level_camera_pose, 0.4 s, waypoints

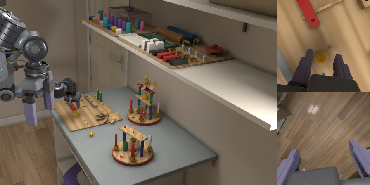R -277 460 853, 0 100 0, -23 0 -97, 94. L -384 955 1885, 6 90 43, 99 0 -13, 40. Base. Camera 1043, 2 41 91, 100 -4 0
R431615463500600500477500403094 L404739721506590543599500487040 B500500500

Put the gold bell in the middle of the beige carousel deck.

L404749721506590543599500486040
